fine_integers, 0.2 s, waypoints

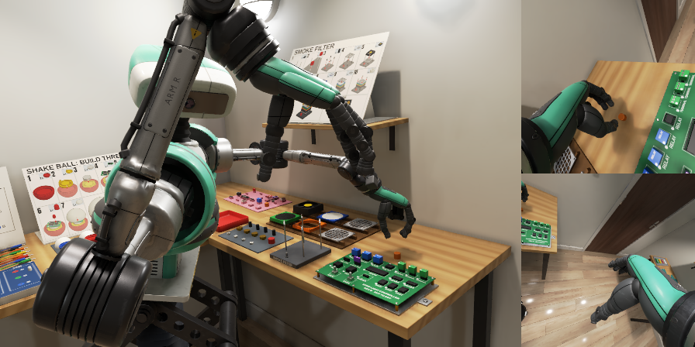R 299 -434 384, 0 -1 -100, 100 0 0, 96, tips 15 -12 123, 21 106 124, 4 106 125, -13 107 122, -28 104 102. L 605 68 75, 2 0 -100, -100 2 -2, 28, tips 15 -25 125, 24 -67 125, 6 -68 125, -10 -40 66, -21 -39 60. Base. Camera 216 -901 486, 4 98 -21, 99 -6 -9
29908,-43410,38373,22166,22159,-99,9600,1493,-1203,12306,2112,10565,12424,394,10633,12532,-1255,10669,12163,-2816,10436,10223,60457,6799,7462,-21884,22411,-191,2776,1503,-2459,12452,2367,-6677,12539,588,-6794,12526,-994,-4007,6588,-2129,-3872,5977,0,0,0

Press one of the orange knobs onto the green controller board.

29896,-43410,38378,22163,22158,-99,9600,1492,-1200,12307,2112,10562,12425,393,10631,12533,-1256,10666,12164,-2816,10434,10224,60481,6790,6624,-21875,22394,-236,2472,1503,-2659,12452,2467,-6677,12539,588,-6694,12526,-998,-3997,6587,-2129,-3972,5977,6,-3,0
